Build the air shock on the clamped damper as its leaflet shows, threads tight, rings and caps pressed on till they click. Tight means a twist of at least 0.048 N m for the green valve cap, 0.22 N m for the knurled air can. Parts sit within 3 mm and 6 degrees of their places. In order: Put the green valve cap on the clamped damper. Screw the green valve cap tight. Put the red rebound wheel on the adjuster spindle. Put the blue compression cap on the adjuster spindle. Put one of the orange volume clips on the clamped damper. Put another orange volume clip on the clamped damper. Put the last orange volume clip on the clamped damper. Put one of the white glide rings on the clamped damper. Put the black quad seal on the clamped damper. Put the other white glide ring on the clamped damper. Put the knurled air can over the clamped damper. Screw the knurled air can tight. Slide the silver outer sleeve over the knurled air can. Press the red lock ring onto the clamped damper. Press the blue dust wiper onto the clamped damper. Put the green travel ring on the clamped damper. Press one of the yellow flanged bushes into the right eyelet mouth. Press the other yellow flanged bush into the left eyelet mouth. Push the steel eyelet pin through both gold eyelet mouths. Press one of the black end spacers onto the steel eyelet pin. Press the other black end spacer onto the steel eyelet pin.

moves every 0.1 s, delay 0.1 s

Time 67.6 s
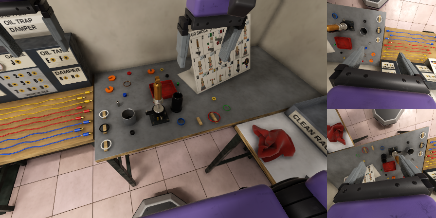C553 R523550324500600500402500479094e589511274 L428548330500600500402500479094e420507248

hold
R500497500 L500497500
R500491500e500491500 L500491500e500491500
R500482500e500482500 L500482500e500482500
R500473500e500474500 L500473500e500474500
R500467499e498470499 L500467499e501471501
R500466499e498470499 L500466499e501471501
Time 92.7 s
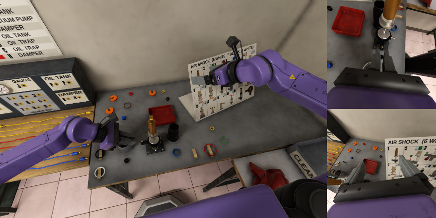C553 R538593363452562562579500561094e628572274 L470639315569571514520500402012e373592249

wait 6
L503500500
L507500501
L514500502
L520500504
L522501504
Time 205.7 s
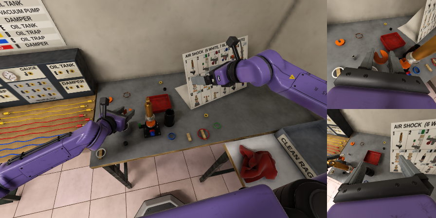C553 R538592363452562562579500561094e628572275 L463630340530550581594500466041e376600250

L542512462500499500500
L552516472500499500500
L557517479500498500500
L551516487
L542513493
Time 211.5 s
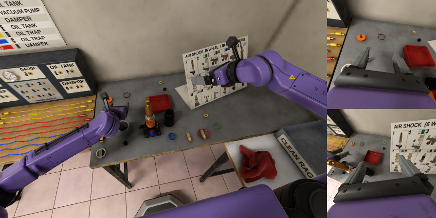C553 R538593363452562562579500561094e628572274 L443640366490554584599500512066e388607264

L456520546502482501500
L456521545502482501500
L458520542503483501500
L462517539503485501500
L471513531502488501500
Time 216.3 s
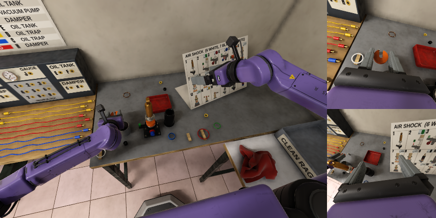C553 R538593363452562562579500561094e628572275 L443641348481550585598500522041e384609255

L540487442500503500500e504507499
L544488451500503500500e512510509
L553491465500504500500e526515523
L562493478500504500500e539518534
L570495489500504500500e551518542
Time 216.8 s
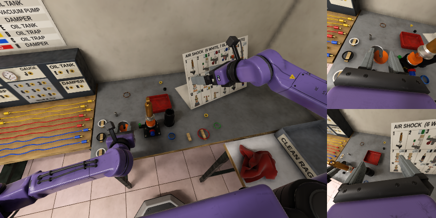C553 R538592363452562562579500561094e628572275 L465637329486550586599500516041e389613260

L572496496500504500500e557515543
L564497501e553511536
L551498505500503500500e544507527
L532498508e529504516
L517499508
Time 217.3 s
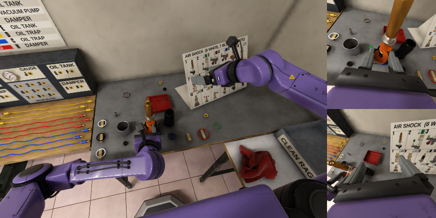C553 R538593363452562562579500561094e627572274 L485636330488550586599500513041e409618273

L507499506
L502500503
hold
hold
hold
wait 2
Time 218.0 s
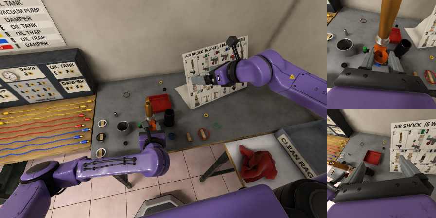C553 R538593363452562562579500561094e628572274 L487636331489550586599500512041e410618274

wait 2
L500500502499501500500
L499500504499502500500
L498501508499504500500
L497501512499505500500
L497501514
L497501514499503500500
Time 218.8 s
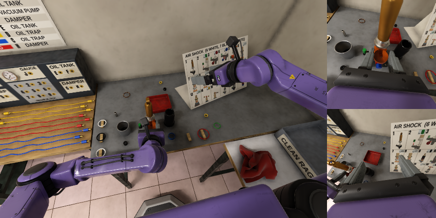C553 R538593363452562562579500561094e628572275 L486636335493551586600500508041e408618273

L498501511
L498500508
L499500504
hold
L500500502
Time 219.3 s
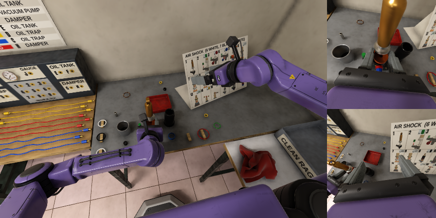C553 R538592363452562562579500561094e628572275 L486636338494551586600500507041e408618273

hold
hold
L500500501500500500514
L500500501500500500510
hold
hold
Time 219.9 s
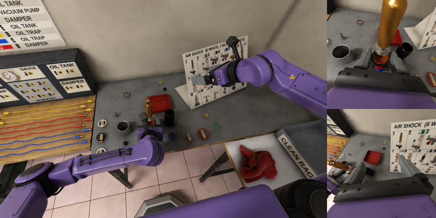C553 R538593363452562562579500561094e628572274 L486636338494552585600500507051e408618273

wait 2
L501500497500499500500
L502500494501498500500
L503500488501496500500
L504501483501494500500
L504504479501492500500
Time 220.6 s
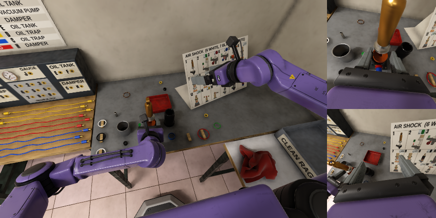C553 R538593363452562562579500561094e628572274 L486636336492551586600500509051e409618274

L505506478501492500500e514503505
L504509480500493500500
L503511485
L501510490500497500500
L500509495
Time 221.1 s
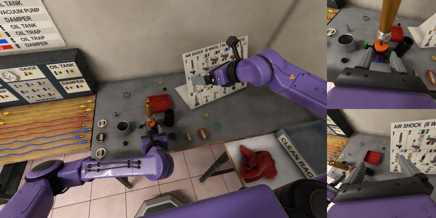C553 R538593363452562562579500561094e627572275 L488640328484550585598500519051e413619275

hold
L500503499
hold
L500500500500500500460
L500500500500500500460
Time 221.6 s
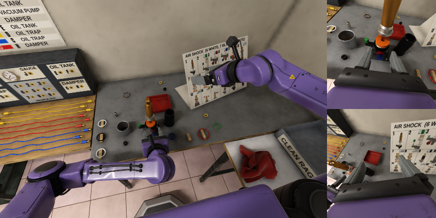C553 R538593363452562562579500561094e628572274 L488641327483550585598500519049e414620274

L500500500500500500475
hold
hold
L500500501
L500500502
L499500504
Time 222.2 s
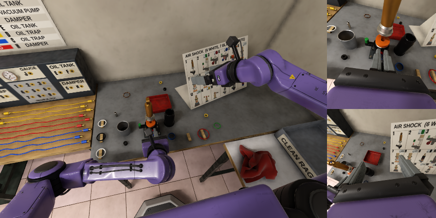C553 R538593363452562562579500561094e628572275 L488641328483550585598500519009e414620274

L498500507
L498500509
L498500511
L498500510
L498500509
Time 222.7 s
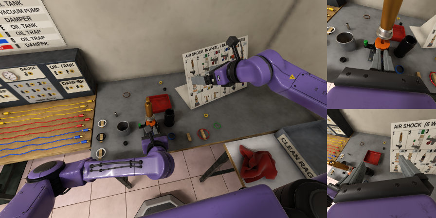C553 R538593363452562562579500561094e628572274 L487641331483550585598500519009e413619274

L498500507
L498500505
L499500503
hold
hold
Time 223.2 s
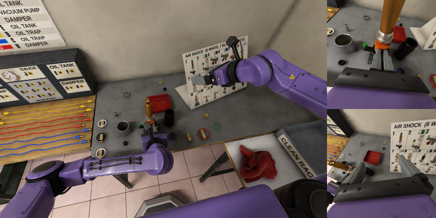C553 R538593363452562562579500561094e628572274 L487641333483550585598500519009e413619274

L500500500
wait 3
L501499496
L501497491
L498493486
L491490485499500500500
L477487492498500500500e478494493
